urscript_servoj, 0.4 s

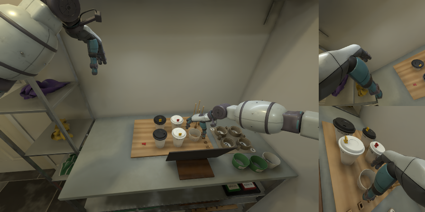R joints 86 59 -100 88 93 -31 -17, 721 -338 90, 0 -1 -100, 76 65 0, 104, tips 21 -4 153, 34 120 155, 9 120 155. L joints 90 39 -47 100 56 -103 43, 742 196 562, 0 0 -100, -100 0 0, 119, tips 22 14 152, 30 -130 154, 6 -130 154. Torso joints 552. Base. Camera 137 -10 748, 81 -10 -58, -12 -99 0
servoj([1.4990, 1.0359, -1.7464, 1.5370, 1.6309, -0.5433, -0.2979]) # right
rq_move(33) # right
set_thumb([0.021, -0.004, 0.153]) # right
set_index([0.034, 0.120, 0.155]) # right
set_middle([0.009, 0.120, 0.155]) # right
servoj([1.5709, 0.6786, -0.8124, 1.7448, 0.9757, -1.7988, 0.7485]) # left
rq_move(0) # left
set_thumb([0.022, 0.014, 0.152]) # left
set_index([0.030, -0.130, 0.154]) # left
set_middle([0.006, -0.130, 0.154]) # left
set_torso([0.552])
set_base([0.000, 0.000, 0.0000])

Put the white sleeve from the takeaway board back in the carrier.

servoj([1.4510, 1.0143, -1.7406, 1.5038, 1.6259, -0.5027, -0.3182]) # right
rq_move(85) # right
set_thumb([0.021, 0.010, 0.154]) # right
set_index([0.034, 0.107, 0.155]) # right
set_middle([0.009, 0.110, 0.155]) # right
servoj([1.5711, 0.6799, -0.8113, 1.7477, 0.9765, -1.7998, 0.7497]) # left
